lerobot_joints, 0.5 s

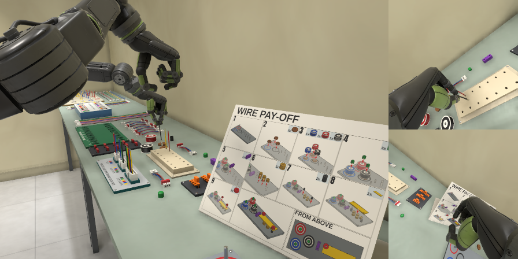R joints 113 47 -80 103 -100 92 -125, 503 -194 326, 0 0 -100, 100 0 0, 7, tips 17 31 107, 18 62 108, 7 44 74, -10 40 66, -21 39 60. L joints 106 43 -112 78 78 -48 43, 657 263 154, 7 -1 -100, -100 2 -7, 0, tips 15 -36 125, 17 -50 125, 6 -44 71, -10 -40 63, -22 -39 57. Torso joints 356. Base. Camera 240 -896 424, 42 87 -24, 89 -45 -5
{"right_j1.pos": 112.8, "right_j2.pos": 47.0, "right_j3.pos": -79.8, "right_j4.pos": 103.2, "right_j5.pos": -99.8, "right_j6.pos": 91.8, "right_j7.pos": -124.7, "right_grip.pos": 7, "right_thumb_x.pos": 17.1, "right_thumb_y.pos": 30.9, "right_thumb_z.pos": 106.5, "right_index_x.pos": 17.8, "right_index_y.pos": 62.4, "right_index_z.pos": 107.6, "right_middle_x.pos": 6.6, "right_middle_y.pos": 43.5, "right_middle_z.pos": 73.8, "right_ring_x.pos": -10.2, "right_ring_y.pos": 40.1, "right_ring_z.pos": 65.9, "right_little_x.pos": -21.2, "right_little_y.pos": 39.1, "right_little_z.pos": 59.5, "left_j1.pos": 106.3, "left_j2.pos": 42.6, "left_j3.pos": -111.8, "left_j4.pos": 77.7, "left_j5.pos": 77.7, "left_j6.pos": -48.1, "left_j7.pos": 42.7, "left_grip.pos": 0, "left_thumb_x.pos": 14.9, "left_thumb_y.pos": -36.1, "left_thumb_z.pos": 125.0, "left_index_x.pos": 16.8, "left_index_y.pos": -50.4, "left_index_z.pos": 125.2, "left_middle_x.pos": 6.2, "left_middle_y.pos": -44.1, "left_middle_z.pos": 70.7, "left_ring_x.pos": -9.5, "left_ring_y.pos": -40.3, "left_ring_z.pos": 62.9, "left_little_x.pos": -21.6, "left_little_y.pos": -39.4, "left_little_z.pos": 56.6, "t1.pos": 356.4, "forward.pos": 0.0, "left.pos": 0.0, "turn_left.pos": 0.0}

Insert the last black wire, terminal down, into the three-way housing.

{"right_j1.pos": 112.8, "right_j2.pos": 46.9, "right_j3.pos": -79.8, "right_j4.pos": 103.0, "right_j5.pos": -99.8, "right_j6.pos": 91.8, "right_j7.pos": -124.8, "right_grip.pos": 8, "right_thumb_x.pos": 17.0, "right_thumb_y.pos": 30.8, "right_thumb_z.pos": 106.6, "right_index_x.pos": 17.4, "right_index_y.pos": 62.4, "right_index_z.pos": 107.5, "right_middle_x.pos": 6.6, "right_middle_y.pos": 43.9, "right_middle_z.pos": 73.2, "right_ring_x.pos": -10.3, "right_ring_y.pos": 40.0, "right_ring_z.pos": 65.9, "right_little_x.pos": -21.5, "right_little_y.pos": 39.1, "right_little_z.pos": 59.1, "left_j1.pos": 114.7, "left_j2.pos": 66.6, "left_j3.pos": -115.9, "left_j4.pos": 107.0, "left_j5.pos": 69.4, "left_j6.pos": -52.8, "left_j7.pos": 48.1, "left_grip.pos": 0, "left_thumb_x.pos": 15.6, "left_thumb_y.pos": -40.8, "left_thumb_z.pos": 123.8, "left_index_x.pos": 16.8, "left_index_y.pos": -49.8, "left_index_z.pos": 124.7, "left_middle_x.pos": 6.2, "left_middle_y.pos": -44.0, "left_middle_z.pos": 71.4, "left_ring_x.pos": -9.6, "left_ring_y.pos": -40.4, "left_ring_z.pos": 62.8, "left_little_x.pos": -21.4, "left_little_y.pos": -39.4, "left_little_z.pos": 56.4, "t1.pos": 355.9, "forward.pos": 0.0, "left.pos": 0.1, "turn_left.pos": 0.0}
